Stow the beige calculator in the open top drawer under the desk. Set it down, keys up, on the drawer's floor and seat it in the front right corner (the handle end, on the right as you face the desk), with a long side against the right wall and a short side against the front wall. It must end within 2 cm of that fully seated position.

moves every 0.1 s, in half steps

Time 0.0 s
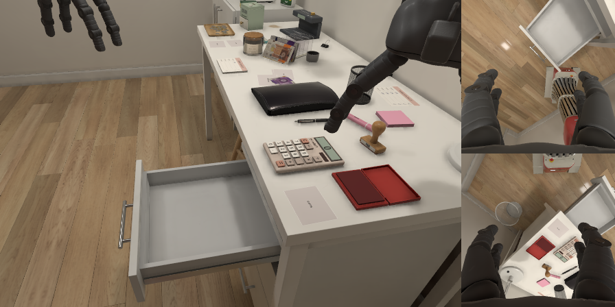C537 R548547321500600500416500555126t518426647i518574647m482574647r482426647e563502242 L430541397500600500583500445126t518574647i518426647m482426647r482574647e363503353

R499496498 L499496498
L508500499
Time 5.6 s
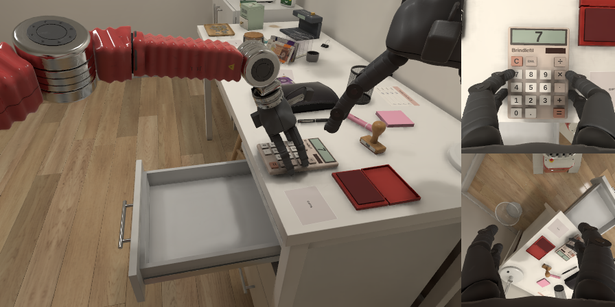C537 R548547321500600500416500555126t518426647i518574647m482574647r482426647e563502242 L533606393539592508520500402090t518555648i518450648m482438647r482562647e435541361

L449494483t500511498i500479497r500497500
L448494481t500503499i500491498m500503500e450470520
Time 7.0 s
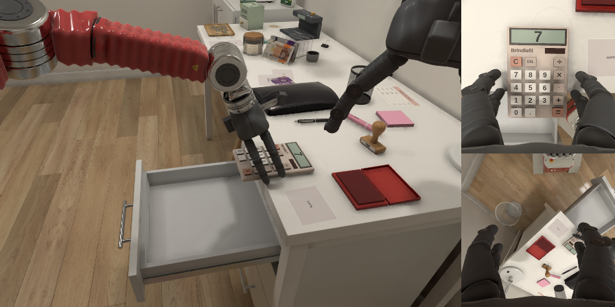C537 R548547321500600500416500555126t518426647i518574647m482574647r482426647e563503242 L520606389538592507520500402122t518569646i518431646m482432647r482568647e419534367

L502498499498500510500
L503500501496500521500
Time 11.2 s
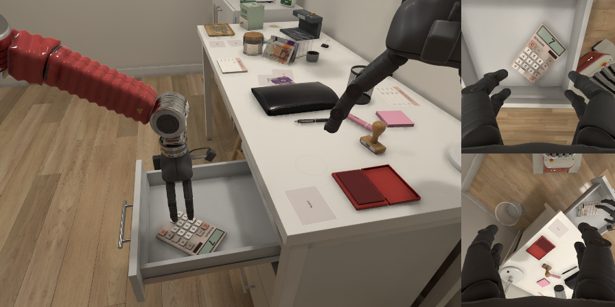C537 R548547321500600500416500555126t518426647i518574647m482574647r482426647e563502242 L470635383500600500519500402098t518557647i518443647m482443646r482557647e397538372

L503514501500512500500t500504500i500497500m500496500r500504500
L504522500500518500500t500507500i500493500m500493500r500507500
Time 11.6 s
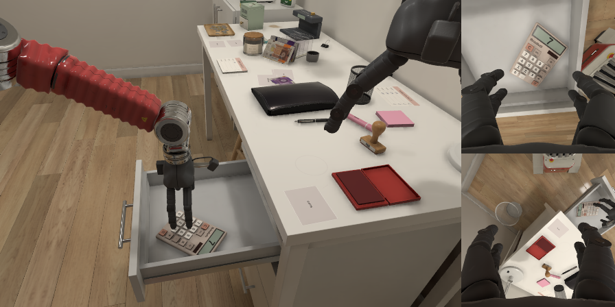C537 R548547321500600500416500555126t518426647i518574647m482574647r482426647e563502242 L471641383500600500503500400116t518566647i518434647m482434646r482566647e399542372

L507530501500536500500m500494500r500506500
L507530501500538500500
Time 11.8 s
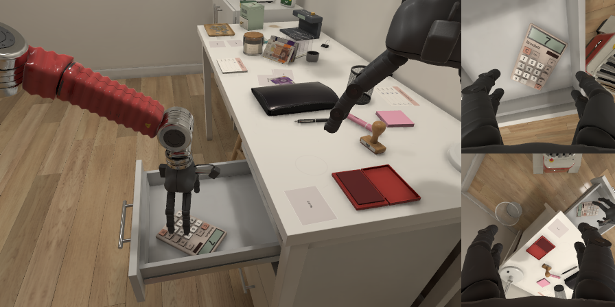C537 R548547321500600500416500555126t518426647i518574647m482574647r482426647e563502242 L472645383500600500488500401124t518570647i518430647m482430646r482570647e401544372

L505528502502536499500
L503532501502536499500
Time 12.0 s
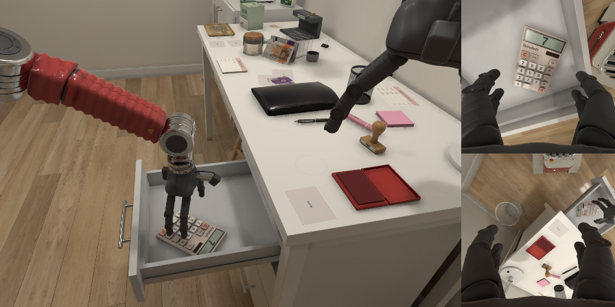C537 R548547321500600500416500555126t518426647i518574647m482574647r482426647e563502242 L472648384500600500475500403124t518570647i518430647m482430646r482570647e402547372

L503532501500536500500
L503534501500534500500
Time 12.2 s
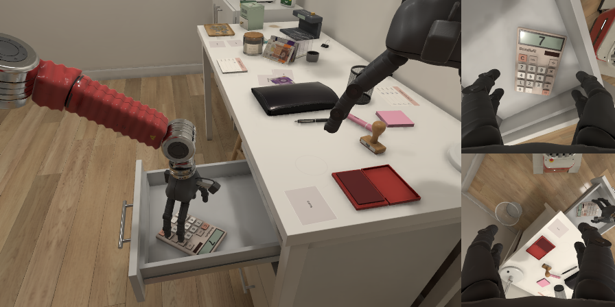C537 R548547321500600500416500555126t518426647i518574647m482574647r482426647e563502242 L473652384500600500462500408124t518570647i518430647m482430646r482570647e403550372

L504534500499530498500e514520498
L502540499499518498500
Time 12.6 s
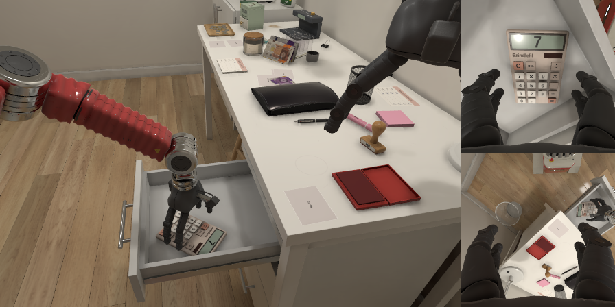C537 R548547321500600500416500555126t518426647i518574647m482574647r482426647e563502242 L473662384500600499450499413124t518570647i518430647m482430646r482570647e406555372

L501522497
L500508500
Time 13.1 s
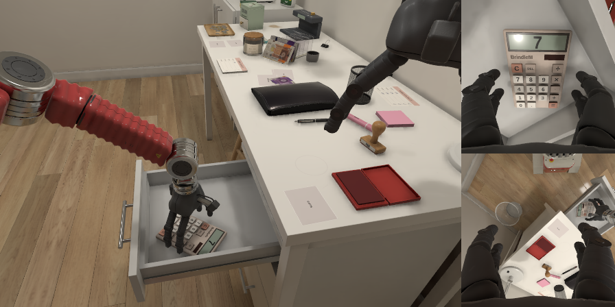C537 R548547321500600500416500555126t518426647i518574647m482574647r482426647e563502242 L473664384500600500451500413124t518570647i518430647m482430646r482570647e407557372

L499508498
L499518498502498499500
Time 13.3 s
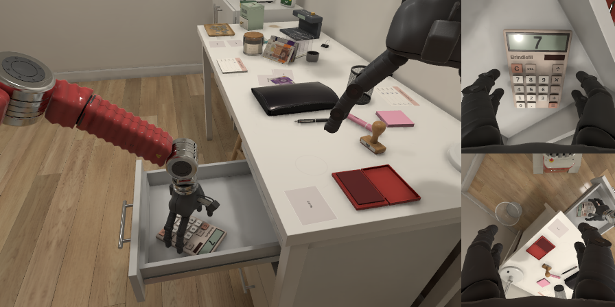C537 R548546321500600500416500555126t518426647i518574647m482574647r482426647e563502242 L473665384500600500451500413124t518570647i518430647m482430646r482570647e407558371

L499524498
L502520499t500498500i500502500m500502500r500498500
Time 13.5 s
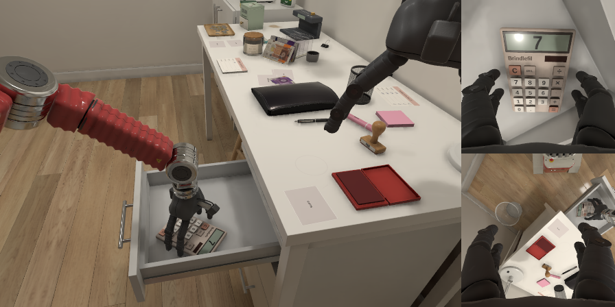C537 R548547321500600500416500555126t518426647i518574647m482574647r482426647e563502242 L473668384500600500451500413124t518570647i518430647m482430646r482570647e408560371

L502516499t500495500i500505500m500506500r500495500
L500510500t500492500i500508500m500509500r500492500
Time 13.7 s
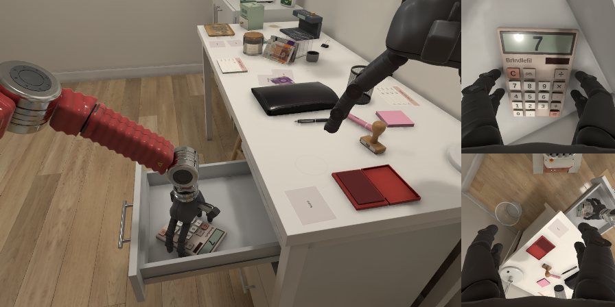C537 R548547321500600500416500555126t518426647i518574647m482574647r482426647e563502242 L474670384500600500451500413119t518567647i518432647m482433647r482567647e409561371

L500504500t500490500i500510500m500510500r500490500
Li500504500m500500501r500496500
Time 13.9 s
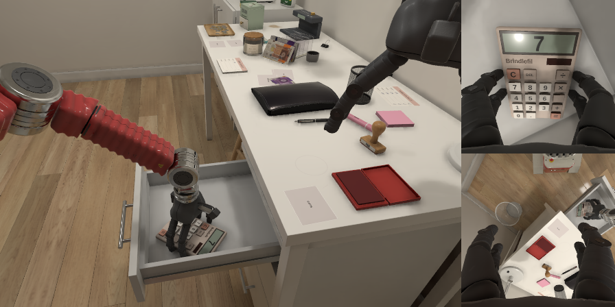C537 R548547321500600500416500555126t518426647i518574647m482574647r482426647e563502242 L474671384500600500451501413109t518562647i518437647m482437646r482562647e409562371

Lt500502501m500504501
Lt500499502i500510502m500512502r500491502
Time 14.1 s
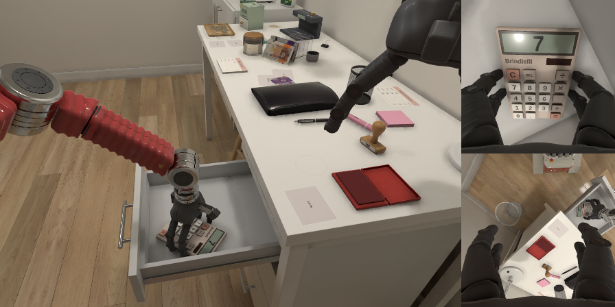C537 R548547321500600500416500555126t518426647i518574647m482574647r482426647e563502242 L474671384500600500451501413110t518563647i518437646m482437647r482562646e409562371

Lt500494502i500517503m500519502r500485502
Lt500491502i500517503m500518502r500482503
L497496499i500515502m500516502
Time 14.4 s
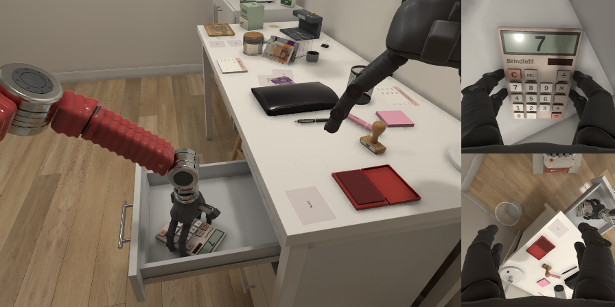C537 R548547321500600500416500555126t518426647i518574647m482574647r482426647e563502242 L474671384500600500451501413108t518563648i518439647m482440647r482563646e409562371

L497488499500498500500i500514502r500481503
L497478499500494500500t500491501r500481502
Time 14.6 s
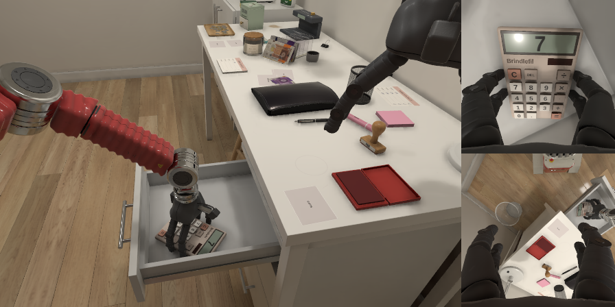C537 R548547321500600500416500555126t518426647i518574647m482574647r482426647e563502242 L473670384500600500452500412108t518563648i518439647m482440647r482562647e409562371

L499474498500486500500
L498478496500478500500
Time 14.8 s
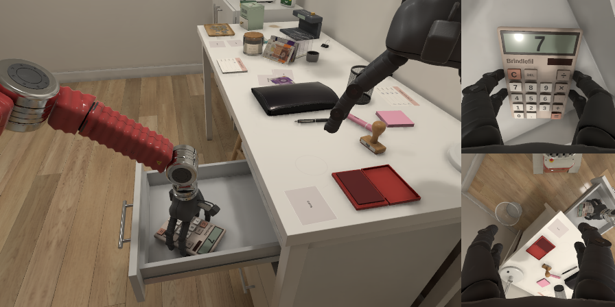C537 R548546321500600500416500555126t518426647i518574647m482574647r482426647e563502242 L473668384500600500456500410107t518562648i518439647m482439647r482562647e408560371

L498482495500470500500
L496484495500466500500
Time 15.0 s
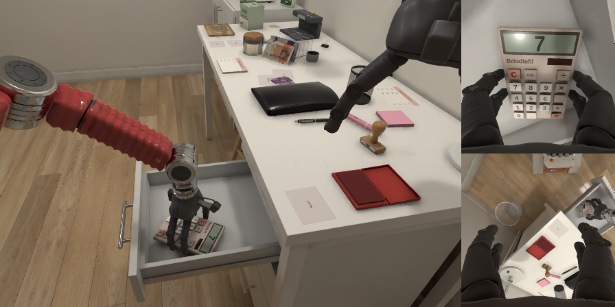C537 R548547321500600500416500555126t518426647i518574647m482574647r482426647e563502242 L473666383500600500466500406107t518562648i518439647m482439647r482562647e407559371

L495486493500464500500
L493486494500464500500
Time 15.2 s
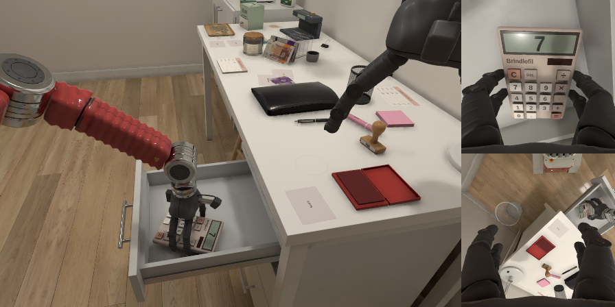C537 R548547321500600500416500555126t518426647i518574647m482574647r482426647e563502242 L473665383500600500480500402107t518562648i518439647m482439647r482562647e406558372

L492488492500466500500e486506502
L491490491500466500500
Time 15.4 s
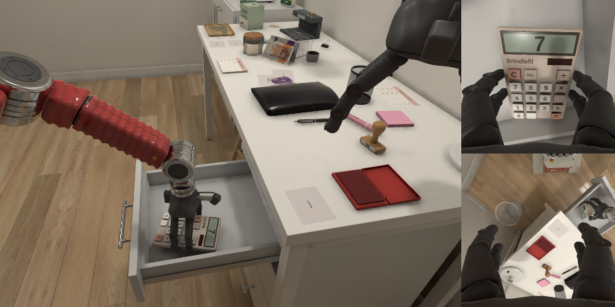C537 R548546321500600500416500555126t518426647i518574647m482574647r482426647e563502242 L472664382500600500493500400107t518562648i518439647m482439647r482562647e405558372

L491494491500468500500
L492492492500472500500
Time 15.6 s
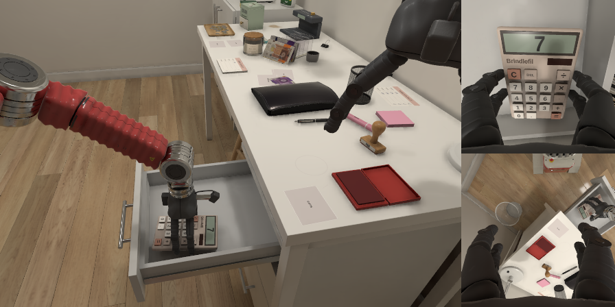C537 R548546321500600500416500555126t518426647i518574647m482574647r482426647e563502242 L471664381500600500506500400107t518562648i518439647m482439647r482562647e403558372

L492494492500478500500
L492494492500482500500
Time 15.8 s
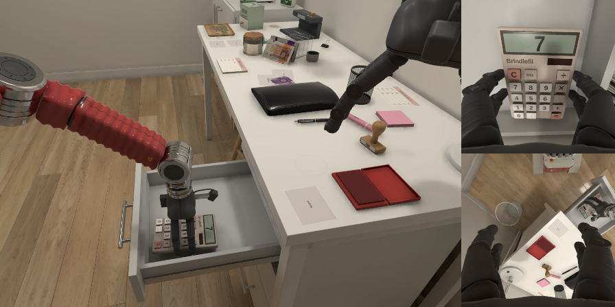C537 R548547321500600500416500555126t518426647i518574647m482574647r482426647e563502242 L470664380500600500515500401107t518562648i518439647m482439647r482562647e403558372

L494494492500490500500
L494496492500496500500
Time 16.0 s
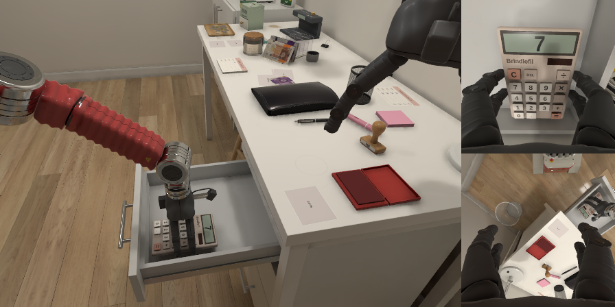C537 R548547321500600500416500555126t518426647i518574647m482574647r482426647e563502242 L469663380500600500519500402107t518562648i518439647m482439647r482562647e402558372

L495496493500498500500
L497496497
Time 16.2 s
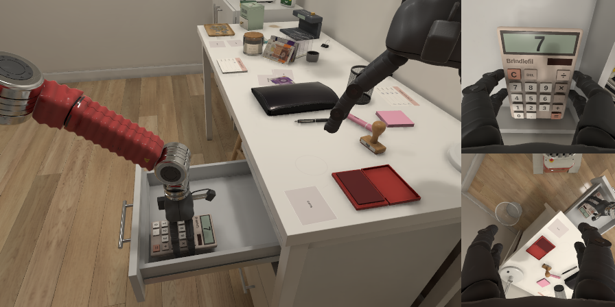C537 R548547321500600500416500555126t518426647i518574647m482574647r482426647e563502242 L469663379500600500520500402107t518562648i518439647m482439647r482562647e401557372

hold
hold
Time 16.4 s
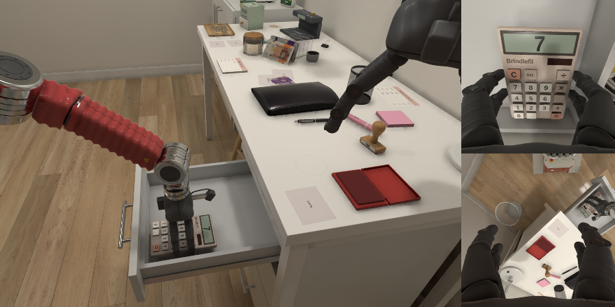C537 R548547321500600500416500555126t518426647i518574647m482574647r482426647e563502242 L469663379500600500520500402107t518562648i518439647m482439647r482562647e401557372

L497508497
L494518496
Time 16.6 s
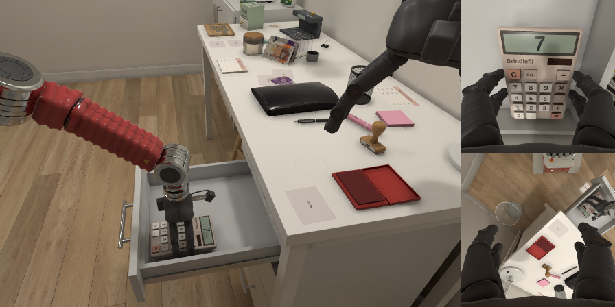C537 R548546321500600500416500555126t518426647i518574647m482574647r482426647e563502242 L468665379500600500520500402107t518562648i518439647m482439647r482562647e401558372

L492522497
L495520498
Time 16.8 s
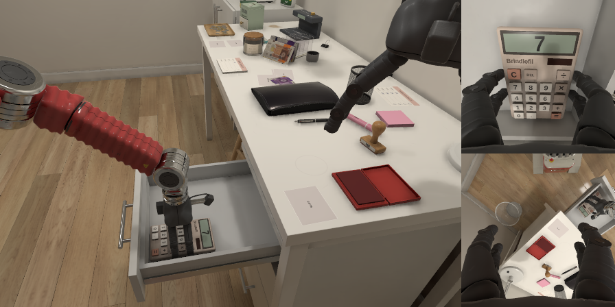C537 R548547321500600500416500555126t518426647i518574647m482574647r482426647e563502242 L468668379500600500520500402107t518562648i518439647m482439647r482562647e401560372

L494516496
L495512498t500494501i500511502m500513502r500486502
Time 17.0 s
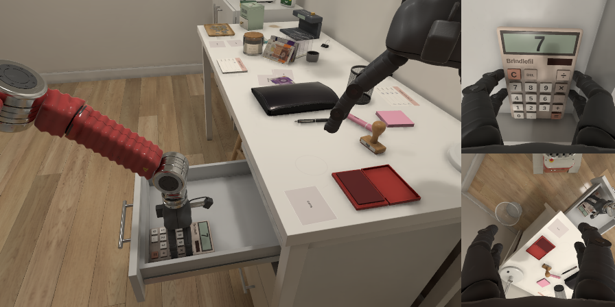C537 R548547321500600500416500555126t518426647i518574647m482574647r482426647e563502242 L467670378500600500520500402107t518562648i518439647m482439647r482562647e402561372

L497504499t500498501i500504501m500504501r500495501
Lt500501500i500499500m500499500r500501500
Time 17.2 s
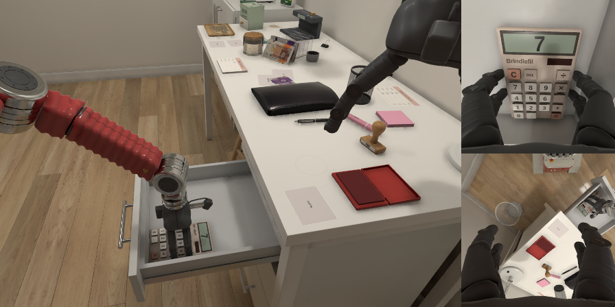C537 R548547321500600500416500555126t518426647i518574647m482574647r482426647e563502242 L467671378500600500520500402110t518563648i518438647m482438647r482563647e402562372

hold
Lt500501500r500501500
Lt500501500i500499500m500499500r500501500
Lt500503500i500497500m500497500r500503500
Lm500497500r500503500
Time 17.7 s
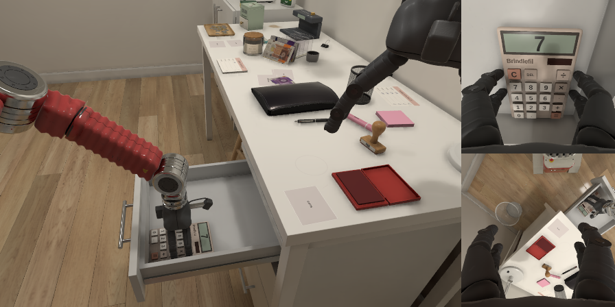C537 R548547321500600500416500555126t518426647i518574647m482574647r482426647e563502242 L467670378500600500520500402116t518567648i518435647m482435647r482567647e402562372

Li500498500m500497500r500502500
Lt500501499i500499500
Li500499500m500499500
hold
Li500499500
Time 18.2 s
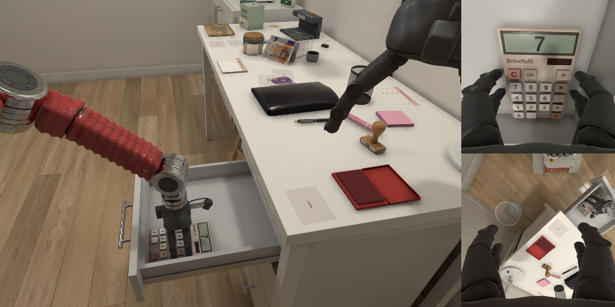C537 R548547321500600500416500555126t518426647i518574647m482574647r482426647e563502242 L467670378500600500520500402119t518568647i518433647m482433647r482567647e402562372

hold
hold
L500492500490500498500
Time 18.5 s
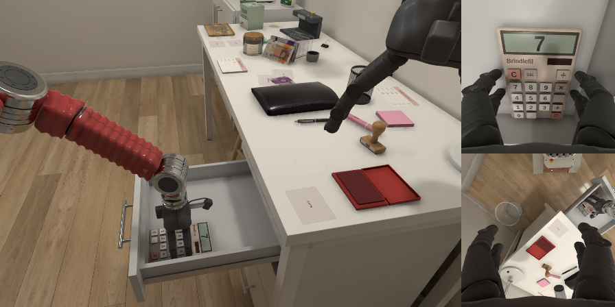C537 R548547321500600500416500555126t518426647i518574647m482574647r482426647e563502242 L467670378500600499520499402119t518568647i518432647m482433647r482567647e402562372

L499486503479500496500t500498500i500501500m500501500r500498500
L497482508472500495500t500495500i500504500m500505500r500495500
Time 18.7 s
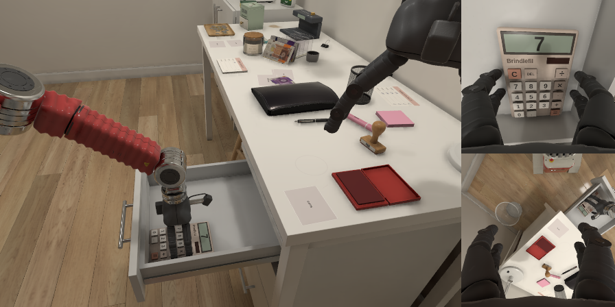C537 R548547321500600500416500555126t518426647i518574647m482574647r482426647e563502242 L467669378502599489520489403117t518566647i518433647m482434647r482566647e400563372

L495478509466500493500t500493500i500506500m500506500r500494500
L495478504464500494500t500492500i500508500
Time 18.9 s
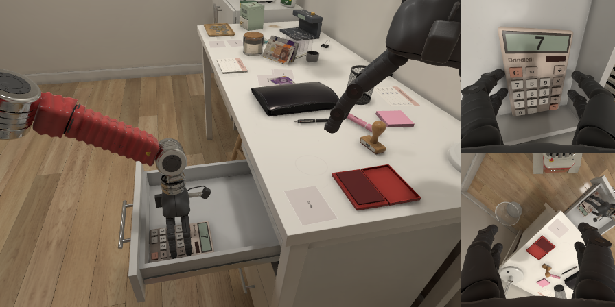C537 R548547321500600500416500555126t518426647i518574647m482574647r482426647e563502242 L467667379504597476519476405108t518561647i518437647m482438647r482562647e398565372

L494482501466500493500t500495500i500504500m500504500r500496500
L496486495471500493500t500500499i500499500m500499500r500495500
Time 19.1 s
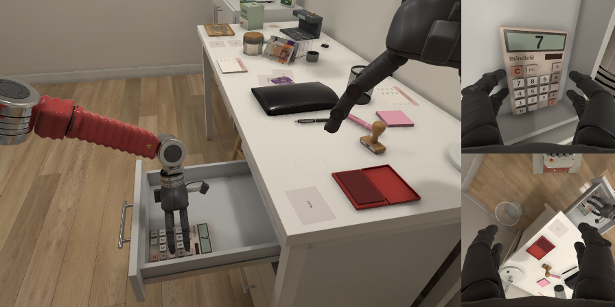C537 R548547321500600500416500555126t518426647i518574647m482574647r482426647e563502242 L466665379507593464519464409103t518558647i518439647m482439647r482560647e397568371

L493488490478500494500t500501500
L494492485483500497500t500499500
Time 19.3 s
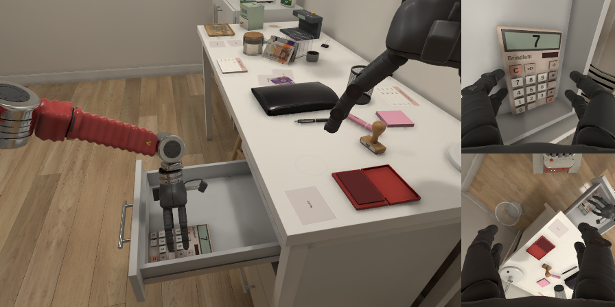C537 R548547321500600500416500555126t518426647i518574647m482574647r482426647e563502242 L466664378509590457518456412107t518559646i518436647m482437647r482557647e397570371

L494496485488500499500t500501500i500502500m500502500
L495498485t500497501i500509502m500509502r500493501
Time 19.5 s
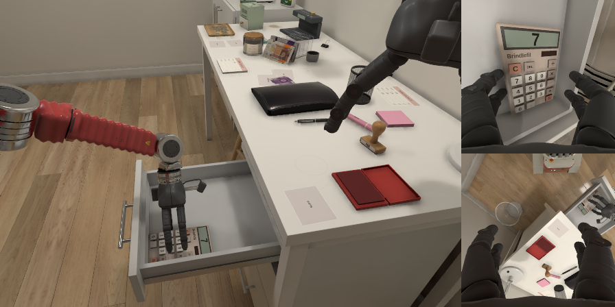C537 R548547321500600500416500555126t518426647i518574647m482574647r482426647e563502242 L465664376509589454517453413106t518559646i518437646m482437646r482556647e396571371

L495500485t500495501i500512502m500512502r500491501
L497500488r500491501
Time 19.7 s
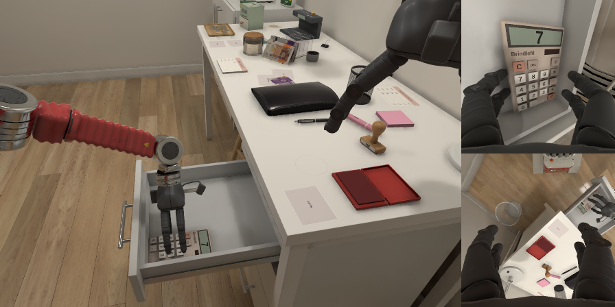C537 R548547321500600500416500555126t518426647i518574647m482574647r482426647e563502242 L465664375509589454517453413096t518555647i518443648m482443648r482550648e395571371

L499498494t500496500i500507500m500507500
Lt500497500i500506500m500507500r500496500
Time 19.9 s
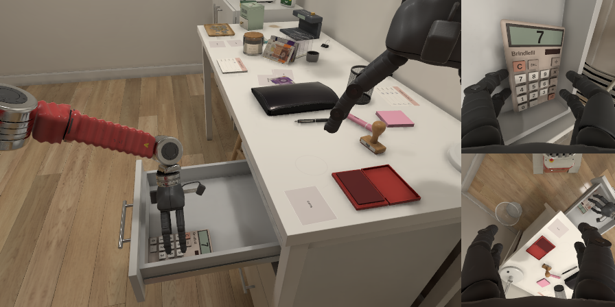C537 R548547322500600500416500555126t518426647i518574647m482574647r482426647e563502242 L465664375509589454518454413093t518553647i518444648m482444648r482547648e395571371

hold
Lt500504499i500500499m500500499r500509499
